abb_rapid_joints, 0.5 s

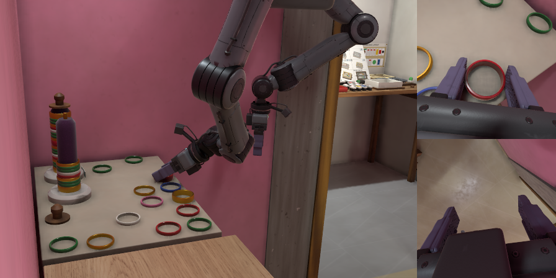R joints -55 9 -12 118 10 -63 5, 80 -215 39, 0 0 -100, 0 -100 0, 94. L joints 22 19 -113 76 62 -43 -126, 349 44 20, 81 -14 -58, -17 -99 0, 58. Torso joints 615. Base. Camera 28 1309 519, 14 -95 -29, -99 -15 3
T_ROB_R: MoveAbsJ [-54.8,9.4,-12.4,118.2,10.5,-62.7,5.5], vmax, fine, tool0;
T_ROB_R: g_MoveTo 94.0;
T_ROB_L: MoveAbsJ [22.3,18.7,-112.7,75.7,61.6,-43.3,-126.0], vmax, fine, tool0;
T_ROB_L: g_MoveTo 58.5;
Set_torso [614.6];
Set_base [0.0,0.0,0.0];

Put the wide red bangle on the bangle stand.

T_ROB_R: MoveAbsJ [-54.7,9.4,-12.5,118.2,10.6,-62.7,5.5], vmax, fine, tool0;
T_ROB_L: MoveAbsJ [24.2,21.3,-112.7,82.1,63.7,-45.3,-129.9], vmax, fine, tool0;
T_ROB_L: g_MoveTo 53.8;
Set_base [-0.1,0.1,0.0];
